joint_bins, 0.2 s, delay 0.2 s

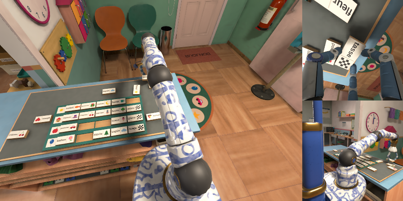R joints -10 63 -22 38 20 81 3, 700 34 63, 0 1 -100, 99 -12 0, 48, tips 0 -36 147, 25 16 145, -25 16 145. Torso joints 495. Base. Camera 15 138 663, 61 -11 -79, -18 -98 0

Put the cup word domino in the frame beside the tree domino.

105 102 127 179 124 104 130 52 128 128 128 126 129 127 130 129 128 129 128 128 128
